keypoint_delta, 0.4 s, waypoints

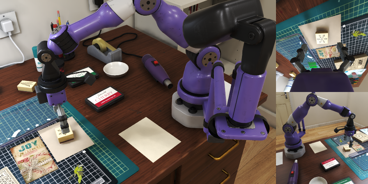R -210 536 595, 0 100 0, 42 0 -91, 82. Camera 600, -1 60 80, 100 1 0

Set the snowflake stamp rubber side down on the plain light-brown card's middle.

R500432499500499501500499501
